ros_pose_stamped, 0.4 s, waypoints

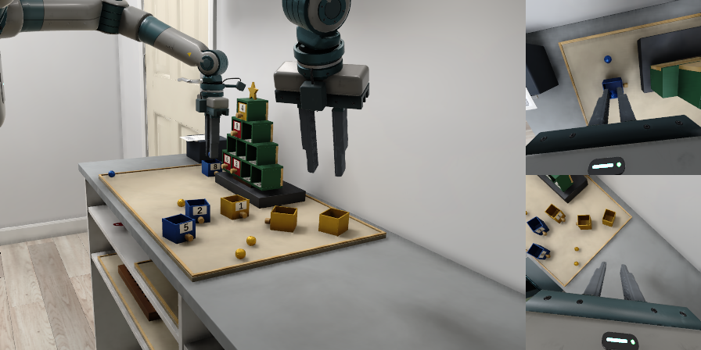R 562 -439 207, 31 22 -93, 58 -82 0, 34. L 672 239 74, 0 0 -100, -3 -100 0, 19. Base. Camera 85 -1043 395, 49 83 -26, 86 -50 3
right_pose: {position: {x: 0.5625, y: -0.4385, z: 0.2070}, orientation: {x: -0.936, y: -0.296, z: -0.182, w: 0.058}}
right_gripper: {position: 0.0340}
left_pose: {position: {x: 0.6720, y: 0.2388, z: 0.0742}, orientation: {x: 1.000, y: -0.017, z: -0.002, w: 0.000}}
left_gripper: {position: 0.0185}
base: {forward: 0.0000, left: 0.0000, turn_left: 0.000}

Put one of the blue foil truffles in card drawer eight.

right_pose: {position: {x: 0.5626, y: -0.4389, z: 0.2071}, orientation: {x: -0.934, y: -0.302, z: -0.180, w: 0.059}}
left_pose: {position: {x: 0.6739, y: 0.2390, z: 0.0650}, orientation: {x: 1.000, y: -0.014, z: -0.002, w: 0.000}}
left_gripper: {position: 0.0155}
base: {forward: -0.0002, left: 0.0005, turn_left: 0.000}
